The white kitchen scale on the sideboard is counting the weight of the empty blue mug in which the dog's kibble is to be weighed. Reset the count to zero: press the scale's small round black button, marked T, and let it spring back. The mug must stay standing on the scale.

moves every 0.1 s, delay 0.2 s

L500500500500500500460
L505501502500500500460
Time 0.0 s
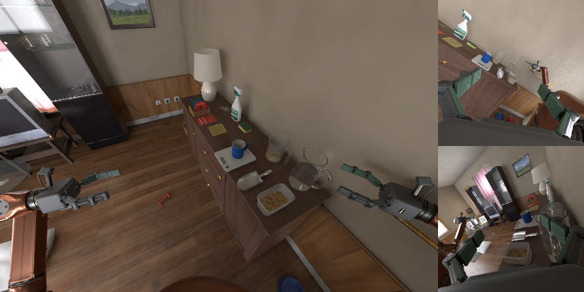C544 R612613328422507563563519575138e647652210 L414613324594507534534461414138e363672242

L512503506500500501460
L523507513499500502460
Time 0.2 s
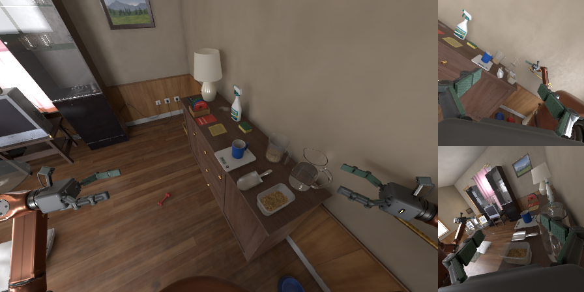C544 R612613328422507563563519575138e647652210 L414613324594507534534461414135e363672242

L534510520499499504460
L544514526499499506460
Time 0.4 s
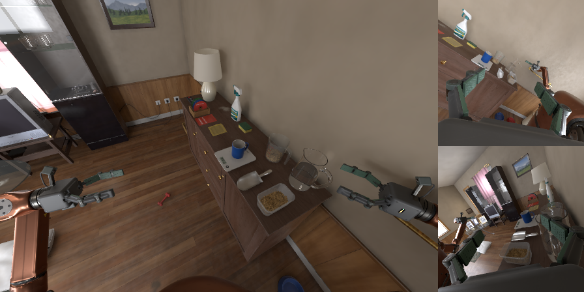C544 R612613328422507563563519575138e647652210 L416613325594508534534461414120e363672243

L552517530499499507460
L556519532498499509460
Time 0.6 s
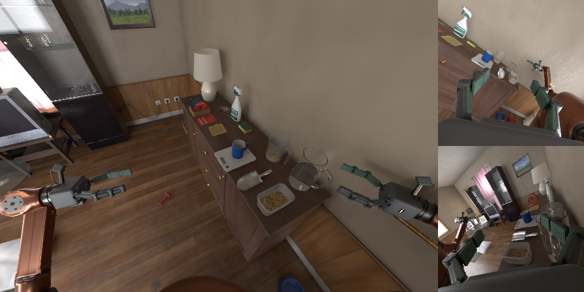C544 R612613328422507563563519575138e647652210 L422615328594510534535461415102e363672245

L558520534498498510460
L559521534498498511460
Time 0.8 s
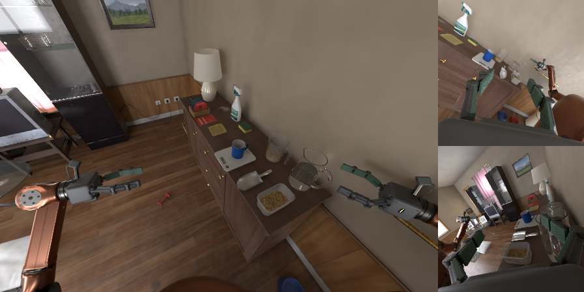C544 R612613328422507563563519575138e647652210 L430618333593514534537462415084e362671248

L559522534498498512460
L558523534497498513460
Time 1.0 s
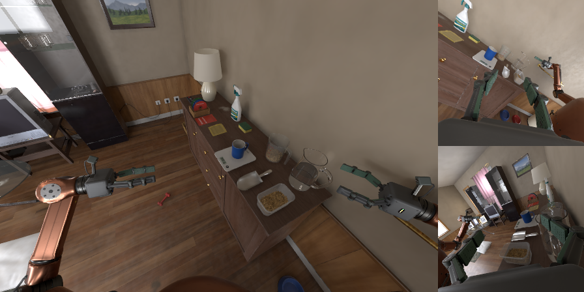C544 R612613328422507563563519575138e647652210 L440621338592520534539463416065e361668253

L557523534497498515460
L557524534497497516460
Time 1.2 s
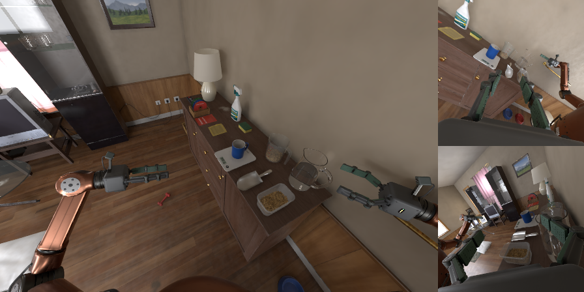C544 R612613328422507563563519575138e647652210 L449625344590526534542464417047e360664259

L557525534497497517466
L553526532496497517500
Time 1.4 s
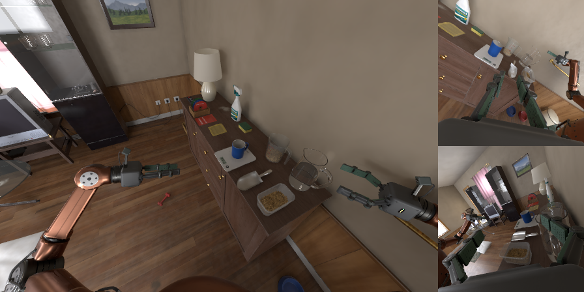C544 R612613328423507563563519575138e647652210 L459629349588534534545466418029e359657266

L548525530497497516500
L542523527497497516500
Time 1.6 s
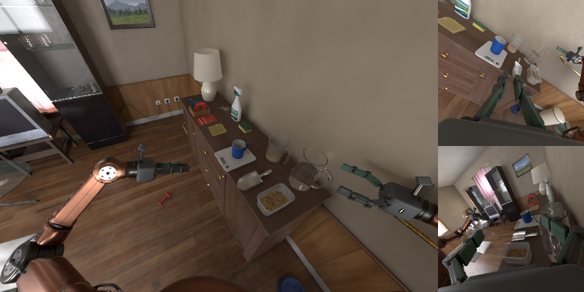C544 R612613328423507563563519575138e647652210 L468633355584542535549469419011e358648275

R500499499 L538522526497497515500e524459552
L535522525497497515500e534483555
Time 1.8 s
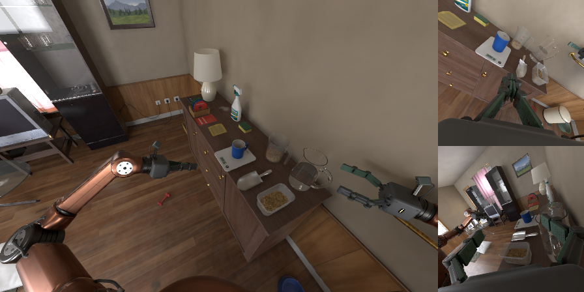C544 R612613328423507563563519575138e647652210 L476637359579551535553472420000e360637284

L535523525497497516500e545505559
L539528527496497519500e556511564
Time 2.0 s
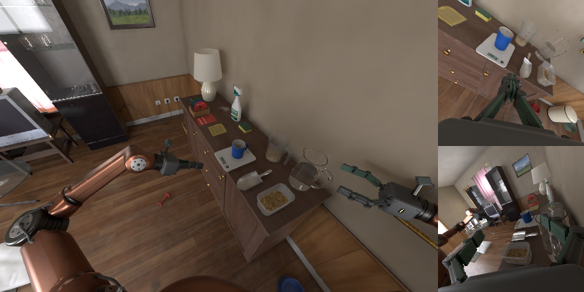C544 R612613328422507563563519575138e647652210 L482640363574558535556475421000e363629293

L544532529496497521500e567507567
L545536529496497523500
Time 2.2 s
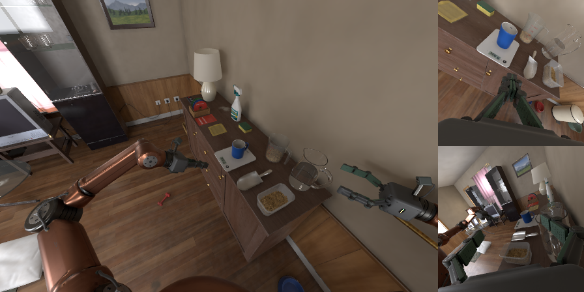C544 R612613328423507563563519575138e647652210 L488644367568564534559479422000e369629301

L541538527496497523500
L533536523496497522500
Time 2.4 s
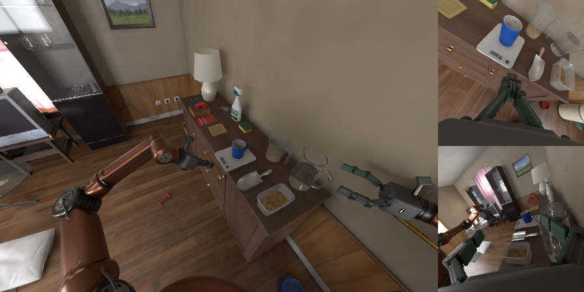C544 R612613328423507563563519575138e647652210 L495650372560573533562484424000e379631312

L525533518496497519500
L518528513497497515500
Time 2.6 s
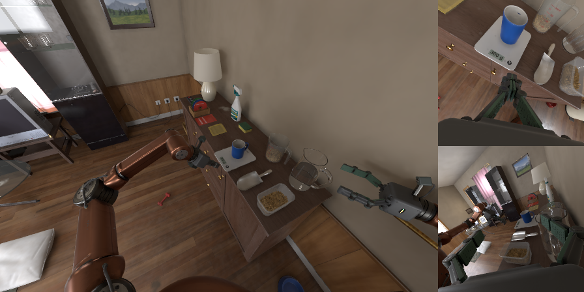C544 R612613328423507563563519575138e647652210 L501656376550581532565490425000e390631321

L512522510498498512500
L506514506
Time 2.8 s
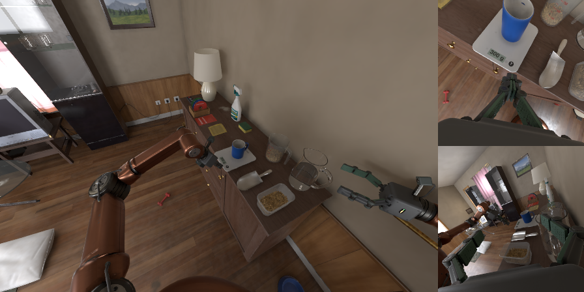C544 R612613328423507563563519575138e647652210 L506661379540586531567495426000e400631327

hold
L501502500
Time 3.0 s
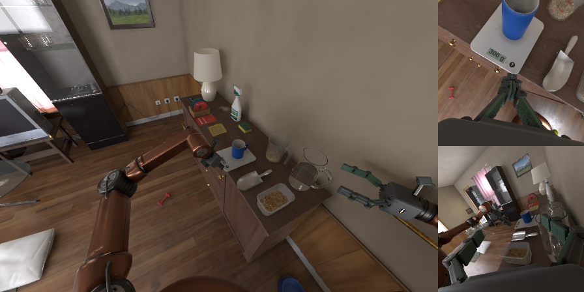C544 R612613328423507563563519575138e647652210 L508665381534589530568499427000e406631330

hold
hold
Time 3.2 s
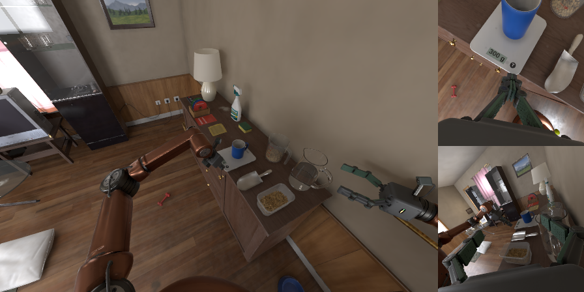C544 R612613328422507563563519575138e647652210 L508666381533590530568500427000e408630331

hold
L506501506
L513502513
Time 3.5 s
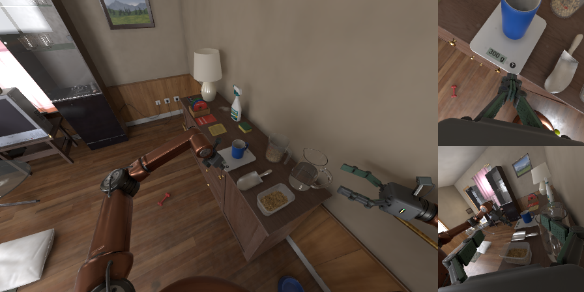C544 R612613328422507563563519575138e647652210 L508666381533590530568500427000e408630331

L519504519
L521505521
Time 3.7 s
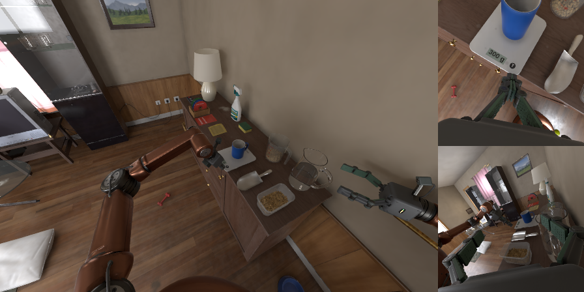C544 R612613328422507563563519575138e647652210 L509666382533589530568500427000e409631332

L519508518
L515509514
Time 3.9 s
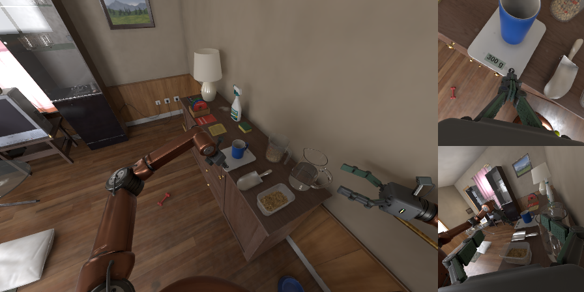C544 R612613328422507563563519575138e647652210 L512667385533590530568500427000e412631333

L509511509
L504511504
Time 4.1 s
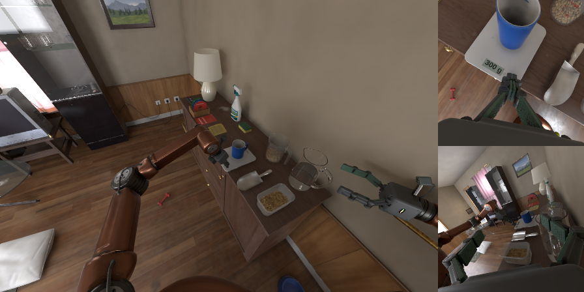C544 R612613328422507563563519575138e647652210 L515668388533590530568500427000e416631334

L500510501
L500508500
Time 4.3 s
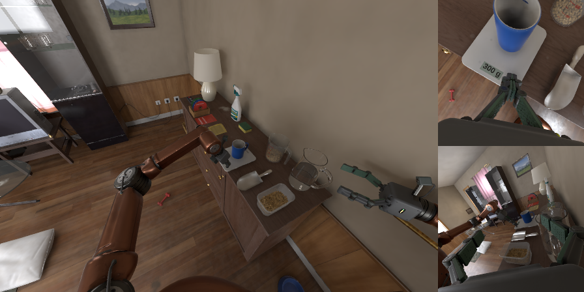C544 R612613328422507563563519575138e647652210 L517670390533590530568500427000e419632335

L500507500
L500507500
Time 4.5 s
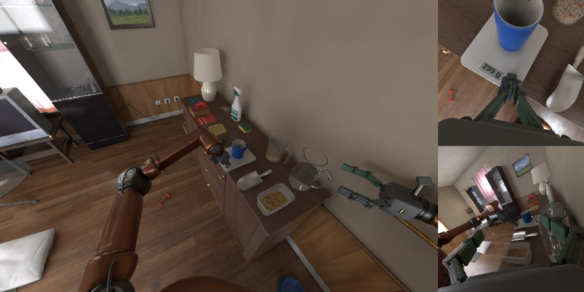C544 R612613328422507563563519575138e647652210 L517672390533589530568500427000e419633335

hold
hold
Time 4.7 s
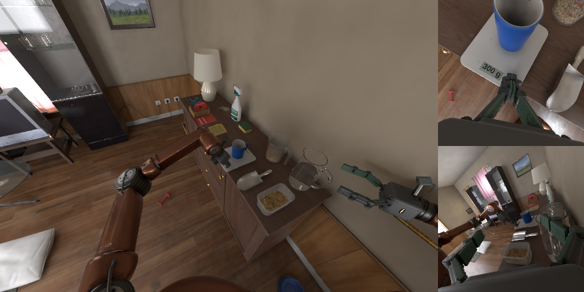C544 R612613328422507563563519575138e647652211 L517672390533589531568500427000e419633335

L500501500
L499495499
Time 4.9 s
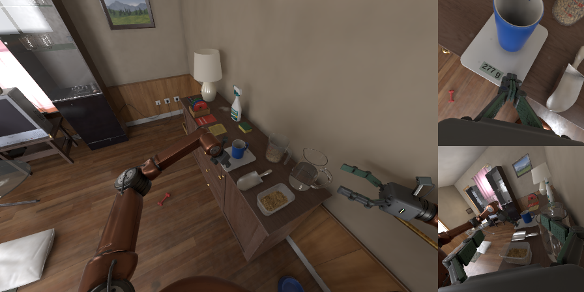C544 R612613328422507563563519575138e647652211 L517672390533589531568500427000e419633335

L497486497
L494477494
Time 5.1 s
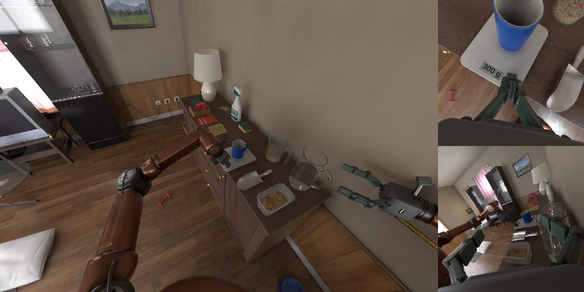C544 R612613328422507563563519575138e647652211 L517672390533589531568500427000e419633335

L490473491
L489476489
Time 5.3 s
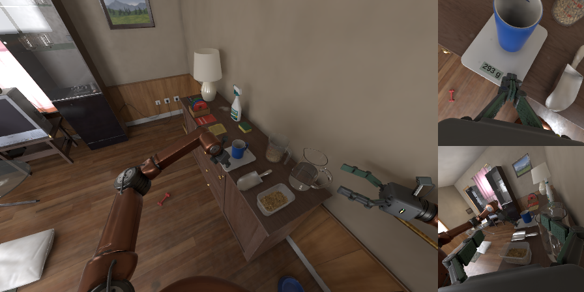C544 R612613328422507563563519575138e647652210 L517670389533590530568500427000e418632334

L492485491
L495492495
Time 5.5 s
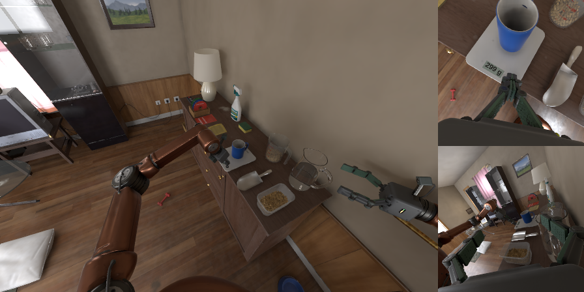C544 R612613328422507563563519575138e647652210 L515665388533589531568500427000e417630335

hold
hold
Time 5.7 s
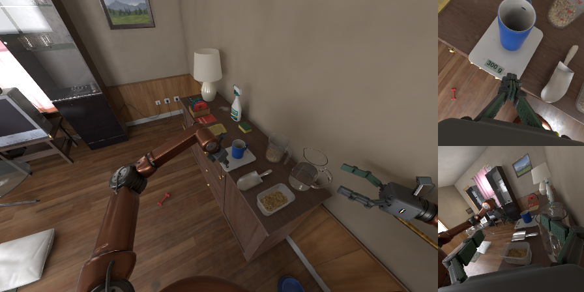C544 R612613328422507563563519575138e647652210 L514663387533589531568500427000e416629334

hold
L496494497500500500540
L492488493500500500540
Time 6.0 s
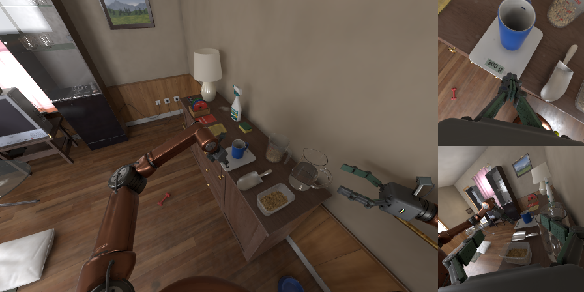C544 R612613328422507563563519575138e647652210 L513663386533589530568500427000e415629334

L486479488500500500540
L480474483500500500540
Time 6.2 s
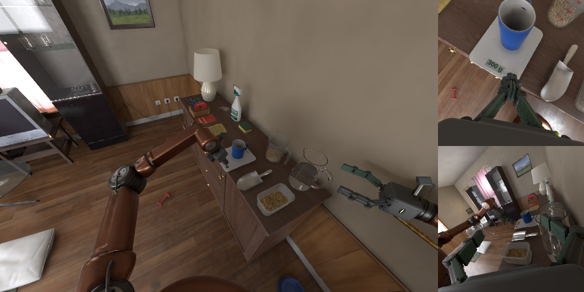C544 R612613328422507563563519575138e647652210 L513662386533590530568500427000e415628334

L473471477500500500540
L468470474500500500540
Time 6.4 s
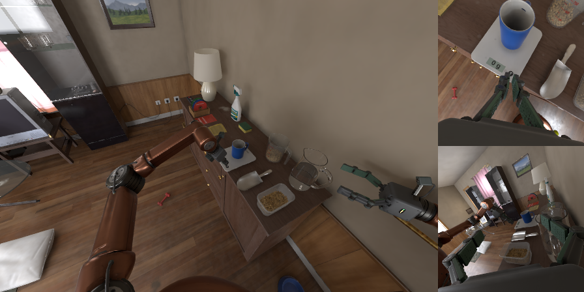C544 R612613328422507563563519575138e647652210 L511660385533589530568500427013e413627334

L463471471500500500540
L461473470499500500540
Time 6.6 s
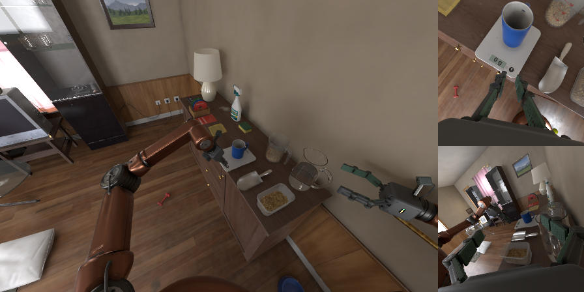C544 R612613328422507563563519575138e647652210 L508655382533589531568500427030e409625332

L461476471499500501540
L463479472499500501540
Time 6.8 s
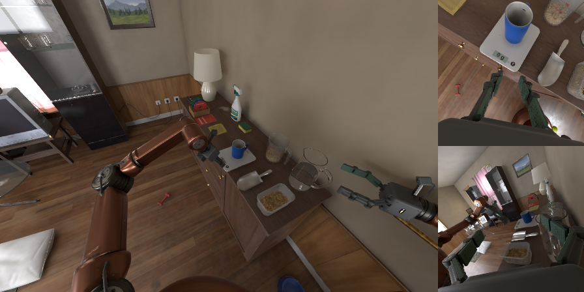C544 R612613328422507563563519575138e647652210 L502650377533589531568500427048e404622330

L467483475499500501540
L472486478499500500540
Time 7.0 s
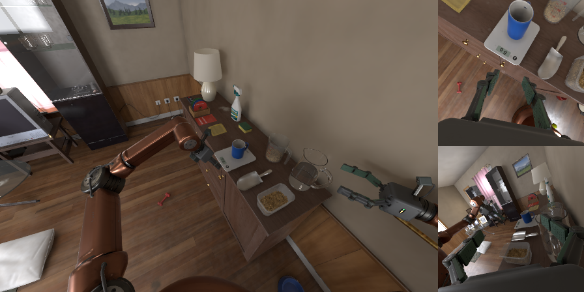C544 R612613328422507563563519575138e647652210 L496646373533589531568500427066e398620327

L478489483499500500540
L483493488499500500540
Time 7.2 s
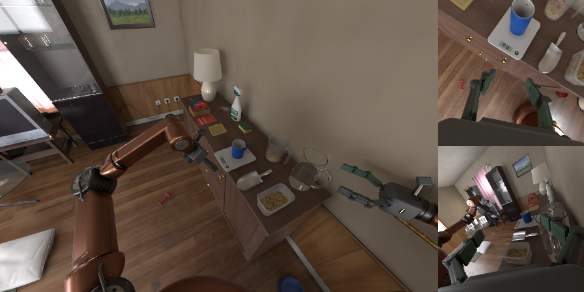C544 R612613328422507563563519575138e647652210 L490643369533589531568500427084e392618324

L490496493500500500536
L495498496
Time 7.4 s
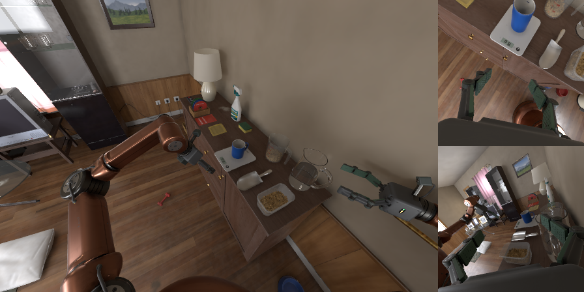C544 R612613328422507563563519575138e647652210 L486641365533589531568500427102e388616321

hold
hold
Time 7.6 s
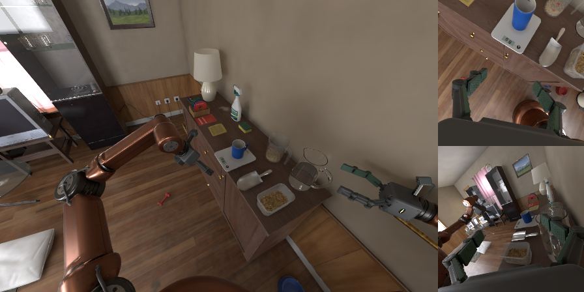C544 R612613328422507563563519575138e647652210 L484640364533589531568500427120e386615320

hold
hold
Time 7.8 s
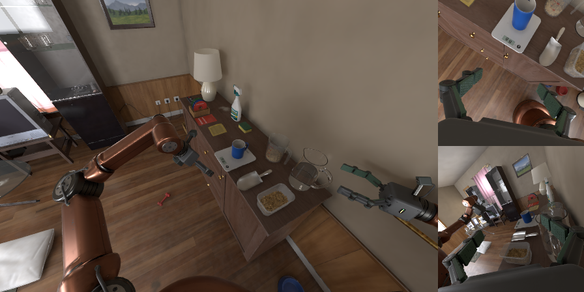C544 R612613328422507563563519575138e647652210 L484640364533589531568500427137e386615319

hold
hold
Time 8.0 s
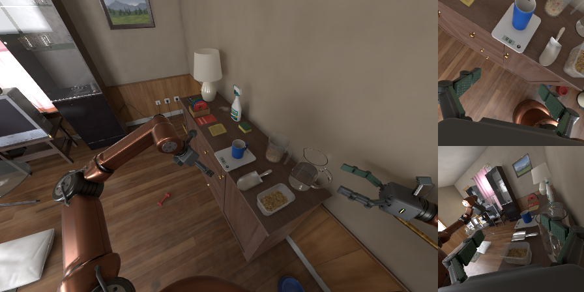C544 R612613328422507563563519575138e647652210 L484640364533589531568500427137e386615319

hold
hold
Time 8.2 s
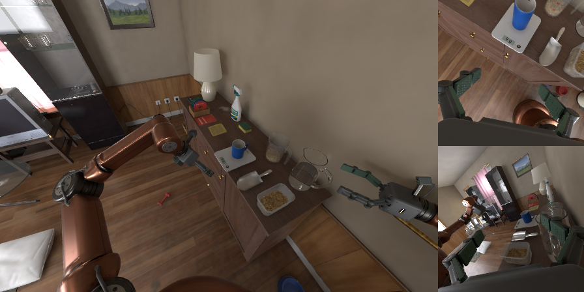C544 R612613328422507563563519575138e647652210 L484640364533589531568500427137e386615319

hold
hold
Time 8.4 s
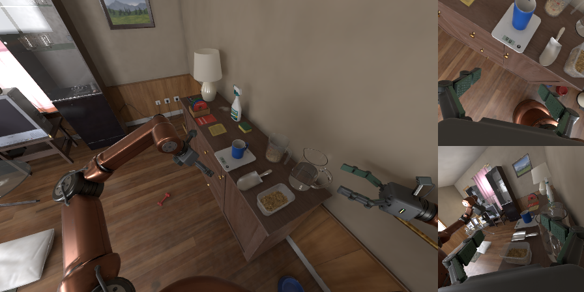C544 R612613328422507563563519575138e647652210 L484640364533589531568500427137e386615319

hold
hold
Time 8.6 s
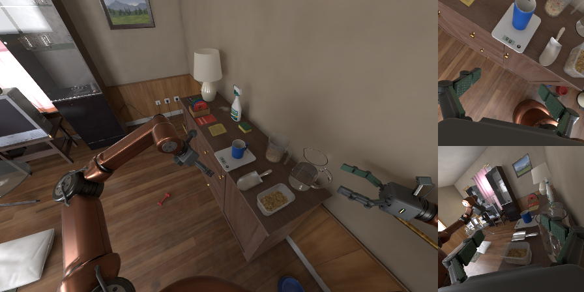C544 R612613328422507563563519575138e647652210 L484640364533589531568500427137e386615319

done
